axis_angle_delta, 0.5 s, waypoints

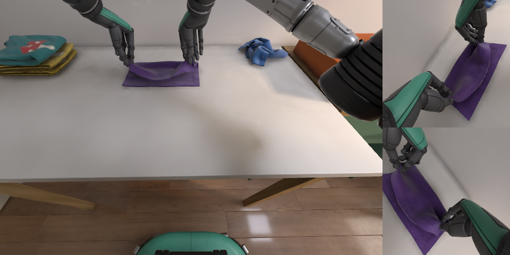R 697 4 858, -16 -8 -98, 92 36 -18, 0, tips 18 41 126, 22 57 127, 2 46 125, -13 47 121, -28 49 109. L 686 205 862, -15 7 -99, -89 43 16, 0, tips 17 -37 125, 22 -53 126, 7 -51 127, -13 -47 122, -28 -49 110. Base. Head 0 32. Camera 245 0 1087, 59 0 -80, 0 -100 0

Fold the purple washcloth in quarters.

right position: -1.4 -0.1 -1.0; rotation: -0.31 0.95 0.01 2.6; thumb: 0.2 3.9 -2.0; index: -0.3 -2.4 -1.0; middle: 0.3 -0.9 -0.5; ring: 0.0 0.0 0.0
left position: -1.6 0.1 -1.5; rotation: 0.32 0.93 -0.20 2.1; thumb: 0.3 -3.9 -2.0; index: -0.4 2.4 -1.1; middle: -0.2 1.4 -0.8; ring: 0.0 0.0 0.0; little: 0.0 0.0 0.0
base: 0.0 0.0 0.0
